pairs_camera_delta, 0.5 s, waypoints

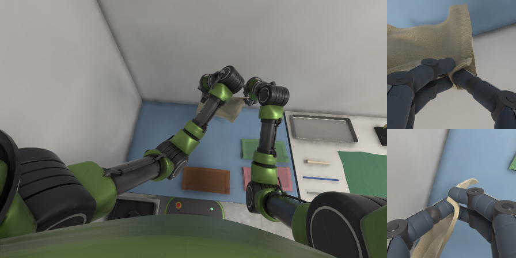R 254 -150 805, 3 12 99, 34 93 -12, 0, tips 0 -4 141, 12 5 144, -12 7 144. L 71 -167 814, 3 15 99, -89 -45 9, 0, tips 0 10 144, 12 -4 145, -12 -5 145. Base. Head 6 63. Camera 1758, 0 -45 -89

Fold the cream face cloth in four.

R: position x=+3 y=-21 z=+16 thumb thumb_x=+0 thumb_y=+20 thumb_z=-13 index index_x=+0 index_y=-17 index_z=-9 middle middle_x=+0 middle_y=-18 middle_z=-9 | L: position x=-3 y=-23 z=+18 rotation rx=+1.1 ry=+0.3 rz=-0.5 thumb thumb_x=+0 thumb_y=-28 thumb_z=-18 index index_x=+0 index_y=+22 index_z=-12 middle middle_x=+0 middle_y=+21 middle_z=-12 | base forward=+0 left=+0 turn_left=+0.0 | head pan=+0.1 tilt=+0.0
